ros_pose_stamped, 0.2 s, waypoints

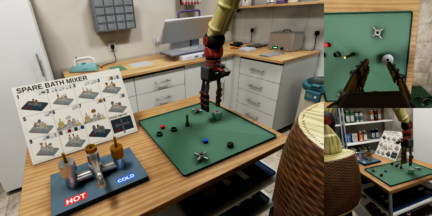R 592 -84 91, 0 1 -100, -8 -100 -1, 59. Base. Camera -20 533 486, 78 -46 -42, -54 -84 -7
pose: {position: {x: 0.5916, y: -0.0839, z: 0.0907}, orientation: {x: -0.999, y: 0.042, z: 0.000, w: 0.005}}
gripper: {position: 0.0591}
base: {forward: 0.0000, left: 0.0000, turn_left: 0.000}

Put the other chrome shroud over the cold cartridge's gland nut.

pose: {position: {x: 0.5941, y: -0.1166, z: 0.0811}, orientation: {x: -0.999, y: 0.038, z: 0.000, w: 0.001}}
base: {forward: 0.0001, left: 0.0001, turn_left: 0.000}
